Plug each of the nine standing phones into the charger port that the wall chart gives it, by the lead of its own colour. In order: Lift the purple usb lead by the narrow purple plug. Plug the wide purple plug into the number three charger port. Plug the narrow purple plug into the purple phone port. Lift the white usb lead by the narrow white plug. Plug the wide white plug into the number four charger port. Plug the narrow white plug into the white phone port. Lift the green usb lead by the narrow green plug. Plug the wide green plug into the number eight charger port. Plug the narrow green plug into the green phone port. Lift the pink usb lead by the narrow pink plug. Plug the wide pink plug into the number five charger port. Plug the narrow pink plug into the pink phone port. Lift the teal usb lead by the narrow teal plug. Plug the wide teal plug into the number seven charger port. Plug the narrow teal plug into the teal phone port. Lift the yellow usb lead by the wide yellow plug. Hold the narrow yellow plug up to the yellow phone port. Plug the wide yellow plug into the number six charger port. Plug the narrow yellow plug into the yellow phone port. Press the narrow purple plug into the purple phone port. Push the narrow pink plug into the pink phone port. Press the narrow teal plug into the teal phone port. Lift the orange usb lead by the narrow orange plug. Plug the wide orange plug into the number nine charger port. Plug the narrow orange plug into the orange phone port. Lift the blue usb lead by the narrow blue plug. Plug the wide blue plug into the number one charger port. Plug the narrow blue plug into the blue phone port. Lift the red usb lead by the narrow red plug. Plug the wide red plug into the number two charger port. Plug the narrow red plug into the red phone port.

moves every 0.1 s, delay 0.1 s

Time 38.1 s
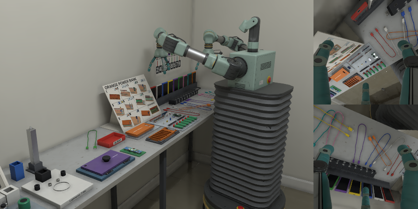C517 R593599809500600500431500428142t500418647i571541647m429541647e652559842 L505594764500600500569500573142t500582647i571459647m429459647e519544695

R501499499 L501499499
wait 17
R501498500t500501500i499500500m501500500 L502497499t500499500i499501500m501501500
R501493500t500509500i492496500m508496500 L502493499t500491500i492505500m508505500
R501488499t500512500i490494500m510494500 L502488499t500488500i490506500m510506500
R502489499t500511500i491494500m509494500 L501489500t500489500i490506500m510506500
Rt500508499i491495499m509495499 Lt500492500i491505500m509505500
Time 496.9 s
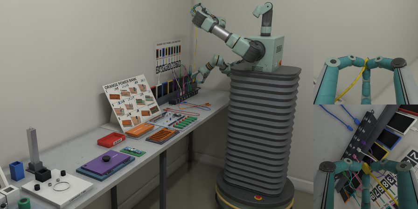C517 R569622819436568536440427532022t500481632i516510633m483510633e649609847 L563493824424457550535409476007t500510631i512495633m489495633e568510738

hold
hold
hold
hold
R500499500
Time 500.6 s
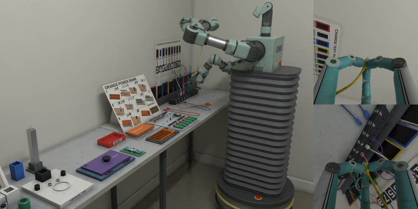C517 R572629832448579532432439540010t500490631i514506632m487506632e655606854 L539523803417508555451443434007t500510631i512495633m489495633e550533714

R507517536493504489500 L483541494522493462500
R505518534494503489500i476490480m524490479 L485541497521491462500
R503518532494503490500 L487542501520489463500
R500518528496502492500 L489542504520486463500
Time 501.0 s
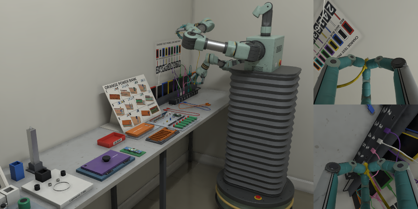C517 R574636844460588527427452548010t500491631i514506632m487506632e658604858 L533539802421532553442488420007t500510632i512495633m489495633e548541713

R497517524497502494500 L491542507520484464500
R493515518498501497500 L493542510519482464500
R491514513 L494544513518480465500
R488513510 L496545516518478466500
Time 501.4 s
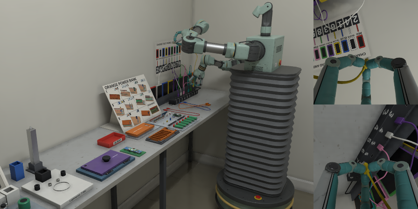C517 R572642851465590524425457551010t500491631i514506632m487506632e658604858 L530555805430554547464529412007t500510632i512495633m489495633e548547717

R486513509500500500500 L498545519517476467500
R484513510 L500545522516474468500t500484487i475512476m525513477
R484513511 L502546525514472469500
R483512511 L503547527513470470500
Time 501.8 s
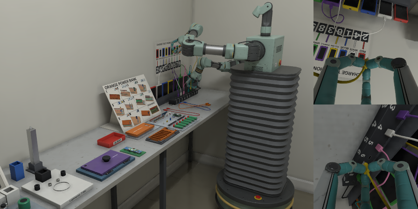C517 R567647855466591524425458551010t500491631i514506632m487506632e655605855 L530572813442572539508553415007t500510632i512495633m489495633e549552725

R483512512 L504546529512469471500
R483510510 L505547531510468472500
R486508508 L506546532509468474500
R492504505t500515488i476488479m524488479 L506539527507471478500
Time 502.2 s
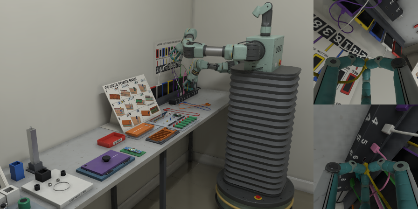C517 R561652859465591524425458551010t500491631i514506632m487506632e651604853 L531590824457585528557550435007t500510632i512495633m489495633e554557739

R497502502500500500500 L505529521505477484500
L504516512503487491500
L503507505501494496500
hold
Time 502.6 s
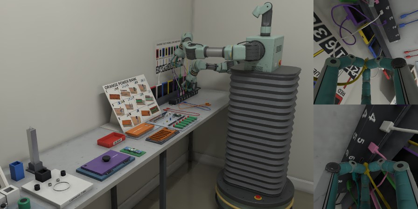C517 R560653860465591524425458551010t500491631i514506632m487506632e650604852 L533598830464590524576543451007t500510632i512495633m489495633e558560747

hold
hold
hold
hold
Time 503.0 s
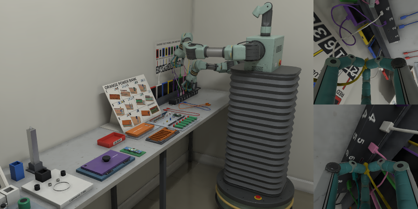C517 R560653860465591524425458551010t500491631i514506632m487506632e650604852 L533598829464590523576543451007t500510632i512495633m489495633e558560747

hold
L501498498
hold
hold
R501500499
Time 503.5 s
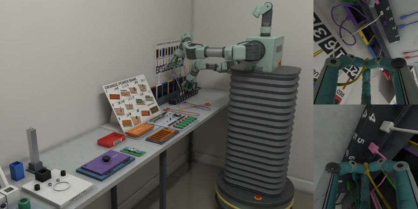C517 R560653860465591524425458551010t500491631i514506632m487506632e650604852 L533598829464590523576543451007t500510632i512495633m489495633e558560747

R502502499500499499500
R502504500
R502505499500499499500
R501504499
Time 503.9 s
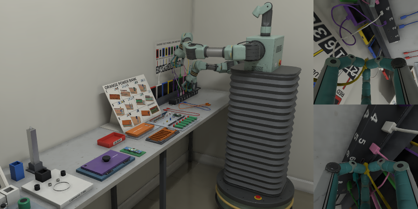C517 R560654860466591524424459550010t500491631i514506632m487506632e650605852 L533598829464590523576543451007t500510632i512495633m489495633e558560747

R501504499
hold
R501501499
hold
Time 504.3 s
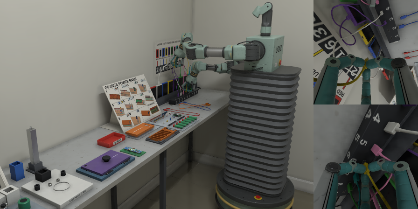C517 R560655860466591524424459550010t500491631i514506632m487506632e650605852 L533598829464590524576543451007t500510632i512495633m489495633e558560747

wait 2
R501502499
R502503499
R502505498
R502506498
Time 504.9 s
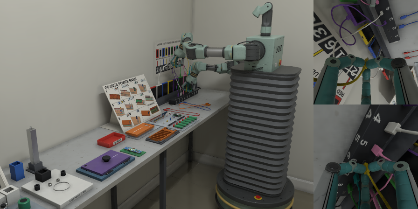C517 R560656860466591524424458550010t500491631i514507632m487506632e651605852 L533598829464590524576543451007t500510632i512495633m489495633e558560747

hold
hold
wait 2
R502507498
R503509498
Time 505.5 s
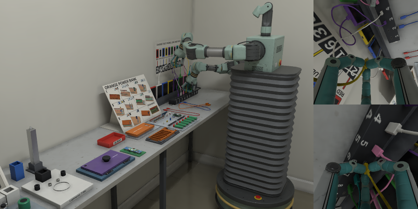C517 R560656860466591524424458550010t500491631i514507632m487506632e651606852 L533598829464590524576543451007t500510632i512495633m489495633e558560747

R503511498
R503513498
hold
R503510498
